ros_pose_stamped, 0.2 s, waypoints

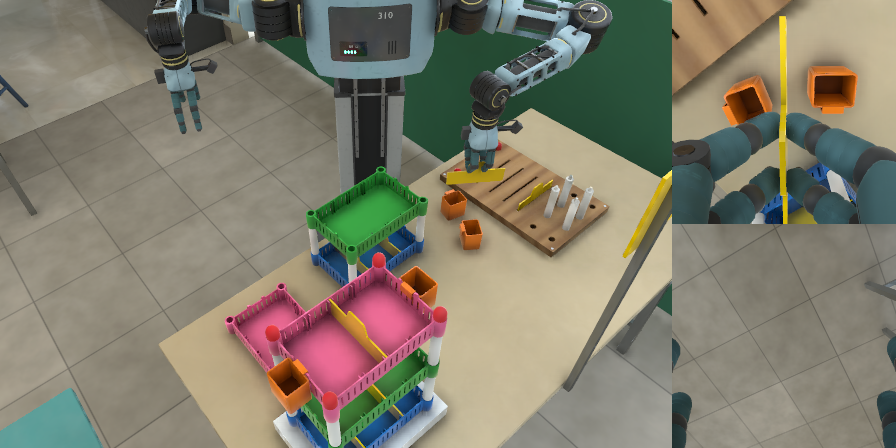R 232 -450 325, 0 0 -100, 98 22 0, 112, tips 19 -66 131, 19 66 131, -19 66 131, -19 -66 131. L 315 260 196, 0 0 -100, 100 7 0, 0, tips 18 6 131, 19 -7 131, -19 -7 131, -19 7 131. Base. Camera 1372 -21 1144, -67 -5 -74, -2 100 -5
right_pose: {position: {x: 0.2321, y: -0.4495, z: 0.3247}, orientation: {x: 0.626, y: 0.780, z: 0.000, w: 0.001}}
right_gripper: {position: 0.1117}
right_thumb: {thumb_x: 0.0186, thumb_y: -0.0659, thumb_z: 0.1311}
right_index: {index_x: 0.0186, index_y: 0.0657, index_z: 0.1312}
right_middle: {middle_x: -0.0186, middle_y: 0.0657, middle_z: 0.1312}
right_ring: {ring_x: -0.0186, ring_y: -0.0657, ring_z: 0.1312}
left_pose: {position: {x: 0.3150, y: 0.2597, z: 0.1957}, orientation: {x: -0.682, y: -0.731, z: 0.000, w: 0.001}}
left_gripper: {position: 0.0000}
left_thumb: {thumb_x: 0.0183, thumb_y: 0.0062, thumb_z: 0.1312}
left_index: {index_x: 0.0186, index_y: -0.0074, index_z: 0.1313}
left_middle: {middle_x: -0.0186, middle_y: -0.0067, middle_z: 0.1310}
left_ring: {ring_x: -0.0186, ring_y: 0.0071, ring_z: 0.1305}
base: {forward: 0.0000, left: 0.0000, turn_left: 0.000}

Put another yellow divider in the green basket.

right_pose: {position: {x: 0.2325, y: -0.4499, z: 0.3243}, orientation: {x: 0.626, y: 0.780, z: 0.001, w: 0.000}}
left_pose: {position: {x: 0.3504, y: 0.1925, z: 0.2273}, orientation: {x: -0.763, y: -0.646, z: 0.001, w: -0.003}}
left_thumb: {thumb_x: 0.0183, thumb_y: -0.0051, thumb_z: 0.1262}
left_index: {index_x: 0.0186, index_y: 0.0106, index_z: 0.1219}
left_middle: {middle_x: -0.0186, middle_y: 0.0106, middle_z: 0.1219}
left_ring: {ring_x: -0.0186, ring_y: -0.0074, ring_z: 0.1227}
base: {forward: 0.0001, left: 0.0000, turn_left: 0.000}
